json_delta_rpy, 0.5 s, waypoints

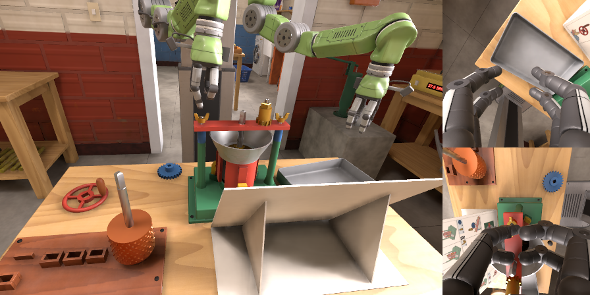R 515 -62 303, 10 -12 -99, -100 -3 -9, 0, tips 0 0 147, 18 11 108, -18 11 108, -18 -11 108. L 471 432 221, 0 0 -100, 65 -76 0, 43, tips 18 30 147, 18 -29 146, -18 -29 146, -18 29 147. Base. Camera 1051 -90 490, -85 14 -50, 13 99 5

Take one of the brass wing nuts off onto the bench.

{"right": {"position": {"x": 11.3, "y": 4.9, "z": 5.8}, "rotation": {"roll": 7.2, "pitch": 5.7, "yaw": -0.6}, "thumb": {"thumb_x": -0.2, "thumb_y": -0.2, "thumb_z": 0.1}, "index": {"index_x": 0.0, "index_y": -0.1, "index_z": -0.2}, "middle": {"middle_x": 0.0, "middle_y": 0.1, "middle_z": -0.1}, "ring": {"ring_x": 0.0, "ring_y": -0.5, "ring_z": -0.6}}, "left": {"position": {"x": 0.6, "y": 0.8, "z": -0.7}, "rotation": {"roll": 0.0, "pitch": 0.1, "yaw": 0.0}, "thumb": {"thumb_x": 0.0, "thumb_y": -0.2, "thumb_z": 0.0}, "index": {"index_x": 0.0, "index_y": -0.3, "index_z": 0.0}, "middle": {"middle_x": 0.0, "middle_y": 0.2, "middle_z": 0.0}}, "base": {"forward": -0.7, "left": 0.3, "turn_left": 0.0}}
